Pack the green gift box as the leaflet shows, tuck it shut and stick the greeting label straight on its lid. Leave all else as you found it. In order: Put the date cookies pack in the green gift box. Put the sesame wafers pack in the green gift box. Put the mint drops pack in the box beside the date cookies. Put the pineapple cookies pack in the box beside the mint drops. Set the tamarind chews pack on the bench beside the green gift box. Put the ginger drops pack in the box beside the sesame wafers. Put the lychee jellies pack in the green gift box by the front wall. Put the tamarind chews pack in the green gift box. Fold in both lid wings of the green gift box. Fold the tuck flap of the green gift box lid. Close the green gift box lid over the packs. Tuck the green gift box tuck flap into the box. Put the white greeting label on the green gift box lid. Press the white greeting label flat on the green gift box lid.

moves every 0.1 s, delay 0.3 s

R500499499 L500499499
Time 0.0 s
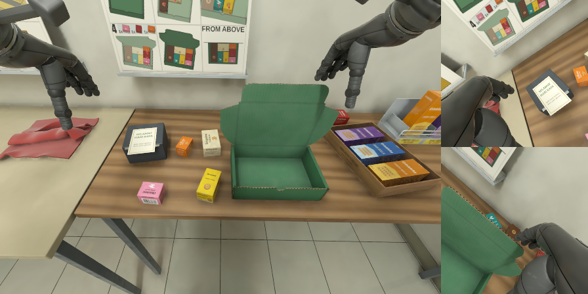C545 R559546340500600500491500600096t515488623i521606624m504606625r487607622l472604602e616540278 L430551328500600500509500400096t515512623i521394624m504394625r487393622l472396602e376539261 E495535

hold
Li501500500r500511501l500502501
Li502500500m501500500r500542494l502524507
Li502500500m502500500r502563467l506554496
Lr503551448l507561468
Ll505539455
Ll501511465
Ll500499484
Lr500499495l500499494
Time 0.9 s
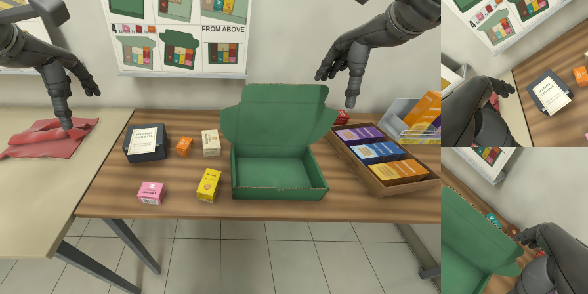C545 R559546340500600500491500600096t515488623i521606624m504606625r487607622l472604602e616540278 L430551328500600500509500400096t515512623i523394624m506394625r490460581l478459586e376539261 E495535

R491499493 L500489499
R477498483 L500474499
R467497468 L500462499
R465497453 L500461498
R477498441e502489493 L500471498
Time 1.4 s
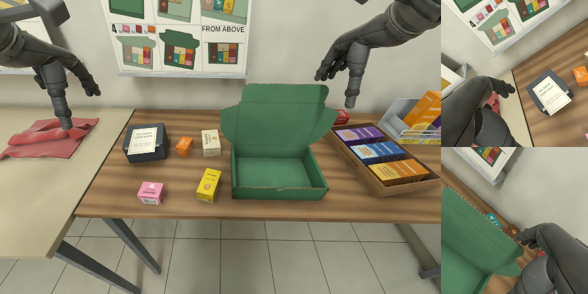C545 R557546339500600500491500600096t515488623i521606624m504606625r487607622l472604602e615539279 L430549328500600500509500400096t515512623i523394624m506394625r490460567l478461560e377537261 E495535

R494499434e515488478 L500485498
R512499433500500501500e524493466
R525500434499500501500e528503460
R532499437e529508455
R535500440
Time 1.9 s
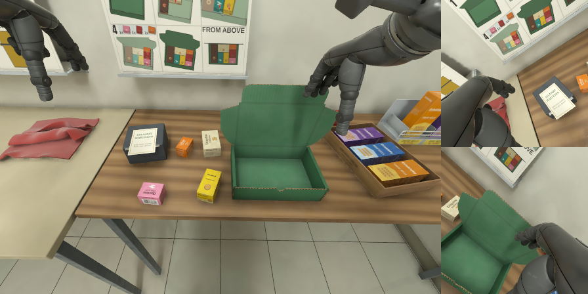C545 R546546314500600501490499600096t515488623i521606624m504606625r487607622l472604602e619535273 L430536328500600500509500400096t515512623i523394624m506394625r490460566l478461560e380532264 E495535

R532499447
R527500456
R517499471499500499500
R508499486
R502499496
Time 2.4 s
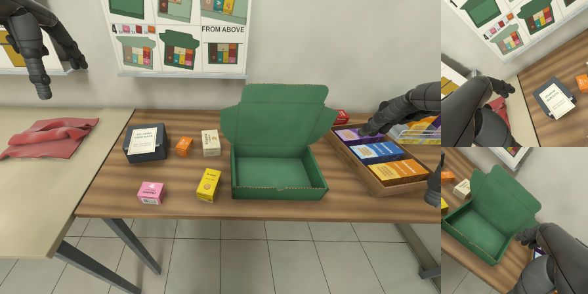C545 R561546286499600501491499600096t515488623i521606624m504606625r487607622l472604602e631540252 L430536328500600500509500400096t515512623i523394624m506394625r490460566l478461560e380532264 E495535

hold
hold
hold
hold
R500498499
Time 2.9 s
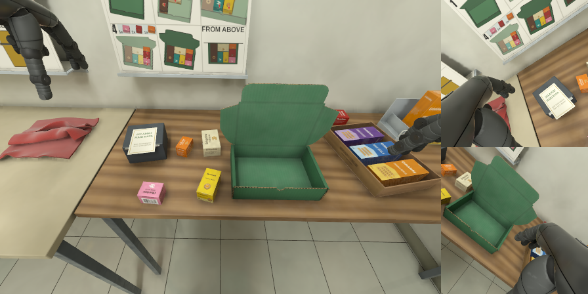C545 R564546280500600500491500600096t515488623i521606624m504606625r487607622l472604602e632541249 L430536328500600500509500400096t515512623i523394624m506394625r490460566l478461560e380532264 E495535

R500497498 L499498499
hold
hold
hold
hold
B501496498
